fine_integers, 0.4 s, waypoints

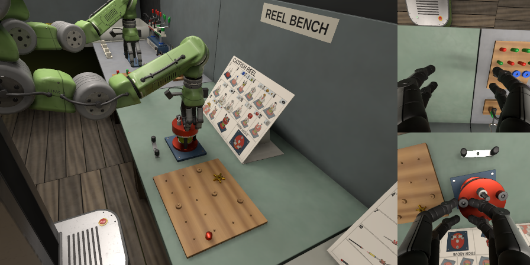R 526 -125 131, 0 0 -100, 16 99 0, 17, tips 19 -17 147, 18 16 146, -18 16 146, -18 -15 146. L 446 401 203, 0 0 -100, -1 100 0, 108, tips 18 62 147, 18 -62 146, -18 -62 147, -18 62 147. Base. Camera 229 -758 588, 38 73 -57, 90 -43 6
52572,-12490,13088,-2457,-31306,16,1740,1870,-1695,14658,1842,1645,14648,-1842,1553,14608,-1842,-1537,14574,44607,40082,20321,-116,31415,-36,10829,1806,6241,14685,1842,-6187,14644,-1842,-6208,14677,-1842,6154,14679,0,0,0

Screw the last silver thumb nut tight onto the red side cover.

52280,-13263,13071,-9571,-29886,33,17,1870,313,13771,1842,-1069,13350,-1842,-1140,13343,-1842,1046,13313,44600,40072,20328,-117,31411,-33,10827,1866,6266,14647,1842,-6176,14721,-1842,-6167,14710,-1842,6224,14666,-5,-8,2
